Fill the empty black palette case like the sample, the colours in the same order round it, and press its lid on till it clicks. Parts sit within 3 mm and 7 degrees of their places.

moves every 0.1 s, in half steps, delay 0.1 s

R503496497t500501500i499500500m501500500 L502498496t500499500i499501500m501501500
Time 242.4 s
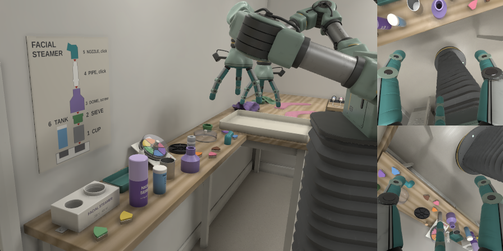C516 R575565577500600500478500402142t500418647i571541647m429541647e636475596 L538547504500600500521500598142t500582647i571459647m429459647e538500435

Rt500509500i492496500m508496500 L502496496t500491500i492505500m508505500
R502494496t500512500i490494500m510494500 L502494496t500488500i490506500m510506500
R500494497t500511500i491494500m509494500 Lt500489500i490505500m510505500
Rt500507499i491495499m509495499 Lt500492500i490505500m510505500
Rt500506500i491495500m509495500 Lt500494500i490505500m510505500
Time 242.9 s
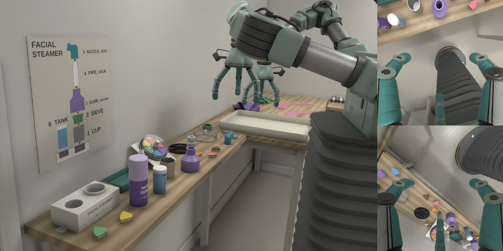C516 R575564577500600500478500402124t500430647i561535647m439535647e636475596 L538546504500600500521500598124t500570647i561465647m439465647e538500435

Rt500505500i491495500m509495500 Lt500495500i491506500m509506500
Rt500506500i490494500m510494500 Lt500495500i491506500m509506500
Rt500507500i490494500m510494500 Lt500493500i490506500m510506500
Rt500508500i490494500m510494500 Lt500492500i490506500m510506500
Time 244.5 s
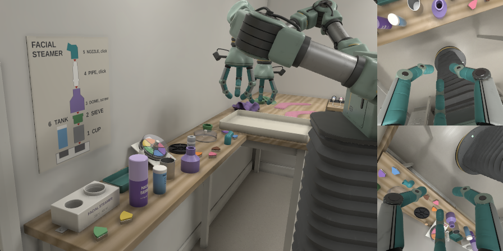C516 R575564577500600500478500402060t500461646i533518646m467518646e637475596 L538546504500600500521500598033t500529646i519489645m481489645e538499434

Lt500499500 B524480480
B533471473
B540464467
B545459463
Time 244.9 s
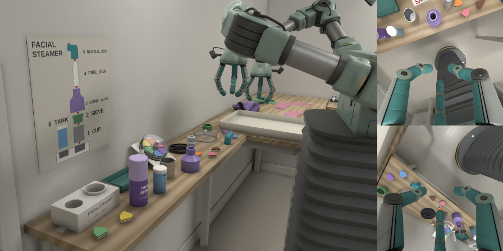C516 R574563592500600500472500404062t500461646i534519646m466519646e636475610 L532546521500600500528499596036t500527646i523487646m477487646e526500458

B547457460
R507494497501500502500 B547457459
R508494494 B545459461
B541463465
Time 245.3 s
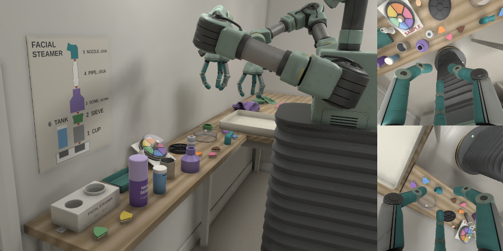C516 R574564623500600500461500408062t500461646i534519646m466519646e639475632 L524546558500600500539500592037t500527646i523487646m477487646e510499494

B535469471
B527477477
B518485485
hold
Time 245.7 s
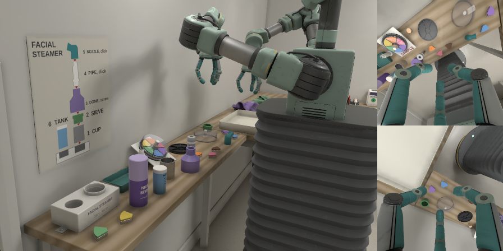C516 R576564642500600500454500411062t500461646i534519646m466519646e641474644 L521546581500600499545500589037t500527646i523487646m477487646e504499513

hold
hold
B501499499
R502502509
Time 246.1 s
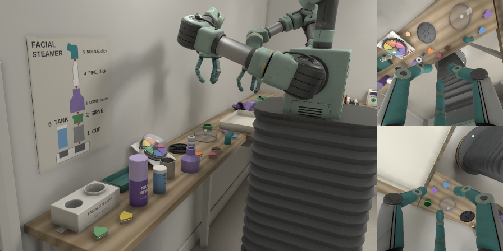C516 R577563642500600501453500412062t500461646i534519646m466519646e641474645 L522545582500600500546500589037t500527646i523487646m477487646e503499516

R505502516
R513498516
R520490509501500502500
R528490509503500503500 L503494487
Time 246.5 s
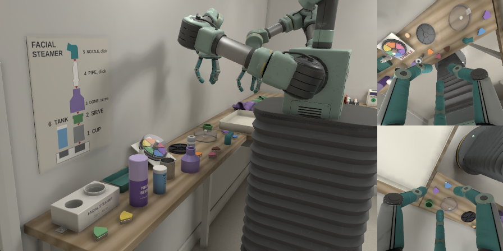C516 R578564647500600500453500412062t500461646i534519646m466519646e644475646 L521546585500600499547500588037t500527646i523487646m477487646e503499517

R531490513501500504500
R535494521501502504500
R537498527499500506500
R541502526498500504500e551534505
